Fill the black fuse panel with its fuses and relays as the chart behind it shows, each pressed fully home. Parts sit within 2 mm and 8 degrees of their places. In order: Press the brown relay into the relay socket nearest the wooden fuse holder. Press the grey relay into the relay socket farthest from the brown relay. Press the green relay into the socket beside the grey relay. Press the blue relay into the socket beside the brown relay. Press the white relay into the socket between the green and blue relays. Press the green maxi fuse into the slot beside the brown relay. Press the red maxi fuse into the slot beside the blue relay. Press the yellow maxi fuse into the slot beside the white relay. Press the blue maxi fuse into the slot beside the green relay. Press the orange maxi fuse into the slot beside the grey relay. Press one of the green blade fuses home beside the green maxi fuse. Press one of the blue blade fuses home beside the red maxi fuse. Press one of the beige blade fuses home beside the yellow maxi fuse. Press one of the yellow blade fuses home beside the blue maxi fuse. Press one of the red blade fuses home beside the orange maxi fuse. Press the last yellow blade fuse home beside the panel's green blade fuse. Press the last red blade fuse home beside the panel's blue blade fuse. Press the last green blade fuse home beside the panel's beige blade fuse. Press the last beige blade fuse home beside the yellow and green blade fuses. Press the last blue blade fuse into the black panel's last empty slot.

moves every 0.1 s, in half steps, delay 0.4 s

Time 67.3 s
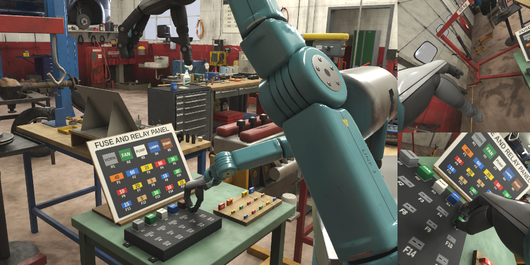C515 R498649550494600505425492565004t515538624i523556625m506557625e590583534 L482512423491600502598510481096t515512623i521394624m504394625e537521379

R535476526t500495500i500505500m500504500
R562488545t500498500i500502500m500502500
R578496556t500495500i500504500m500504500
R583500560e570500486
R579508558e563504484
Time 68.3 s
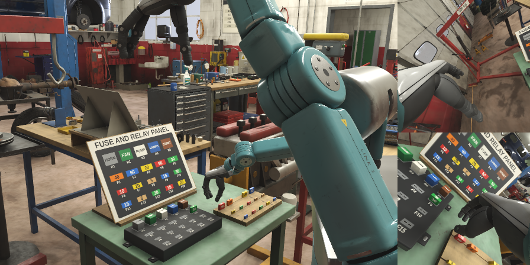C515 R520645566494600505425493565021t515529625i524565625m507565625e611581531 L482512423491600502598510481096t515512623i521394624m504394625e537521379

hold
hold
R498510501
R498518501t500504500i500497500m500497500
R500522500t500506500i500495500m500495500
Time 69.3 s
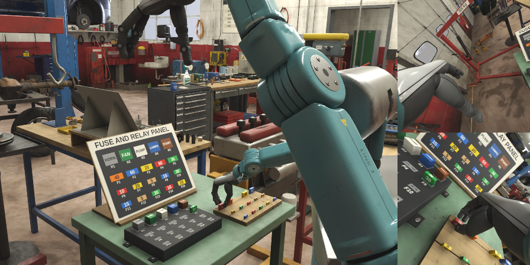C515 R525654570494600505425493565012t515534625i524561625m507560625e611582531 L482512423491600502598510481096t515512623i521394624m504394625e537521379

Rt500506498i499498499m499498499
R500500500t501512495i499496497m499495497
R500484500t502517494i498495497m500493497
R497464500
R488442491i499493498m500493497
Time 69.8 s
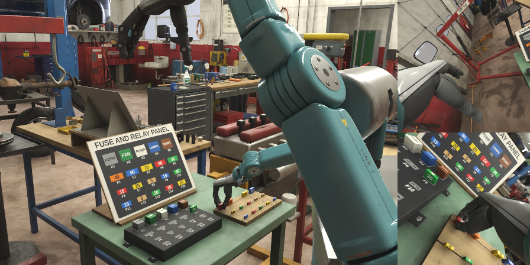C515 R525655570494600505425493565006t515535625i524556626m506557626e610582531 L482512423491600502598510481096t515512623i521394624m504394625e537521379

R475428481t501514495
R455436464i499492497
R437456447
R423478438
R419492436
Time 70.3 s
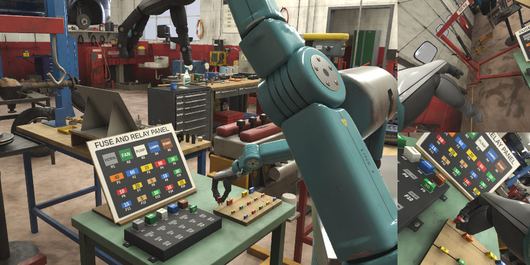C515 R522644568494600505425492565004t515538624i524557626m507557625e612581530 L482512423491600502598510481096t515512623i521394624m504394625e537521379

R419500434
R422502434
R427512440
R435524449
R459532466
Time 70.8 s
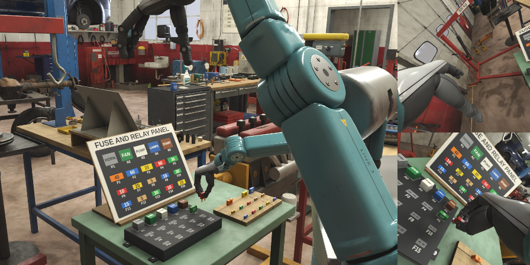C515 R503638552494600505425493565004t515538624i524556625m507557625e597581534 L482512423491600502598510481096t515512623i521394624m504394625e537521379

R481530485
R495520496
hold
hold
hold
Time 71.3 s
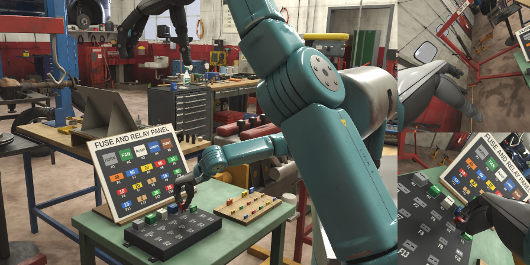C515 R490643541495600505425493566004t515538624i524556625m507557625e583583534 L482512423491600502598510481096t515512623i521394624m504394625e537521379

R504500499
R506502498
R503504498
R500506500
R500510500
R500512500
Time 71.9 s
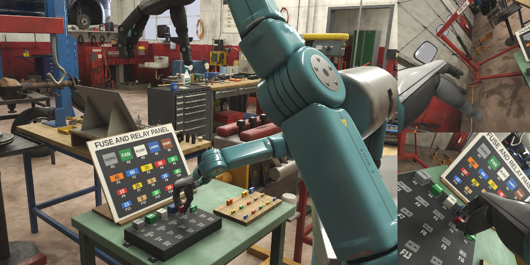C515 R490645541494600505425493565004t515538624i524556625m507557625e582583534 L482512423491600502598510481096t515512623i521394624m504394625e537521379

R500510500t502513495m499492496
hold
hold
hold
R500508500t502520492i498490496m499490495e496494501
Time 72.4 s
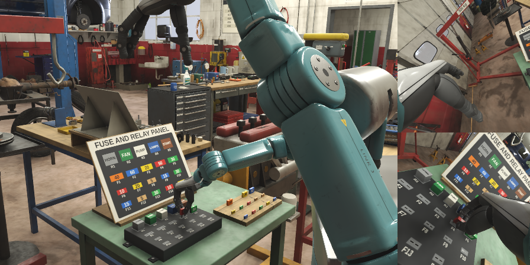C515 R490646541494600505425493565004t515538624i524557625m507557625e582584534 L482512423491600502598510481096t515512623i521394624m504394625e537521379

R500514500t503522492i498489496
R503518500m499489495
R503522500i497489496
R503524500t503522491
R503528500
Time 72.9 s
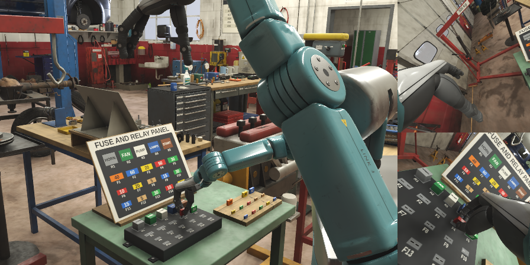C515 R490647541494600505425492565004t515537624i524556625m506556625e582583534 L482512423491600502598510481096t515512623i521394624m504394625e537521379

hold
hold
hold
R502510503t502517494i499491497m500492496
R501502502t501506498i500497499m500497499
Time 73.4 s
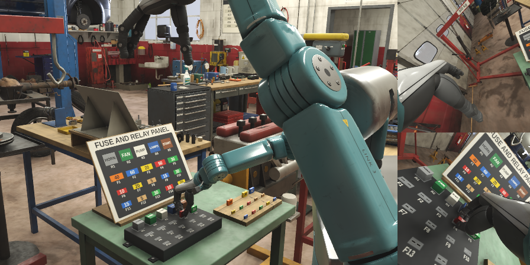C515 R490649541493600505425492565003t515538624i523556625m506556625e581584534 L482511423490600502598510481096t515512623i521394624m504394625e537521379

R500498503t500499500i500501500m500501500
R500494503t500499500
R504478505t500499500i499502500m500502500
R510464510t500499500i499502500m500502500
R534464532t500496500i500505500m500505500
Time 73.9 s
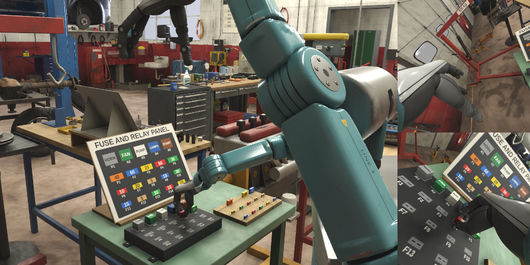C515 R490649541494600505425493565005t515537624i524557625m506557625e581584534 L482512423491600502598510481096t515512623i521394624m504394625e537521379

R562476558t500498500i500502500m500502500
R577486574t500495500i501505500m500504500
R581494579m500503500
R582500578
R582502578
